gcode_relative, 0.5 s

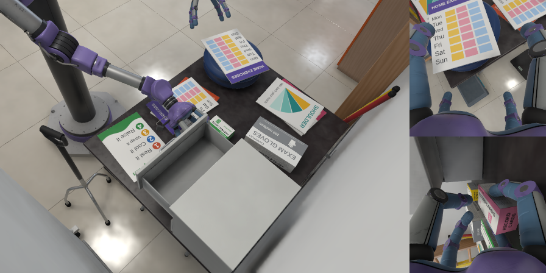R 855 -257 813, 88 -38 -28, 10 73 -68, 55, tips 0 -27 175, 48 -5 178, -5 48 178, -26 0 174. L 672 325 897, 52 -54 -67, -36 -84 40, 195, tips 0 110 179, 110 0 179, 0 -110 179, -110 0 179. Camera 973 -899 1949, -9 50 -86, 94 33 10

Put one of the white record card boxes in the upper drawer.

T1 G91 G1 X-55.1 Y-13.0 Z30.7 A6.0 B-0.1 C1.6 S40.5
